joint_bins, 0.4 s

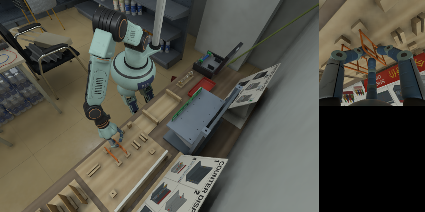R joints 58 40 103 49 35 -131, 332 -413 73, 35 7 -94, 79 52 33, 22, tips 0 -19 146, 18 10 146, -15 9 147. Torso joints 276. Base. Camera 703 -486 898, -41 41 -82, 65 76 5

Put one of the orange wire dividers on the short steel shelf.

128 128 128 128 128 128 17 128 132 128 124 126 128 132 125 128 128 128 128 128
